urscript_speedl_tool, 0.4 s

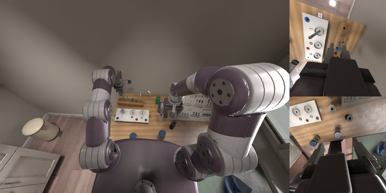R 156 576 299, 0 100 0, 100 0 -7, 94. L -216 732 573, -4 100 0, -3 0 100, 26. Base. Camera 938, 0 81 59, 100 0 0

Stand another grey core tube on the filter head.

speedl(in_tool([0.000, -0.001, 0.000, 0.00, 0.00, 0.00]), a=5) # right
rq_move(0) # right
speedl(in_tool([-0.002, 0.043, 0.051, -0.01, -0.08, 0.20]), a=5) # left
rq_move(184) # left
set_base([0.000, 0.000, 0.000])
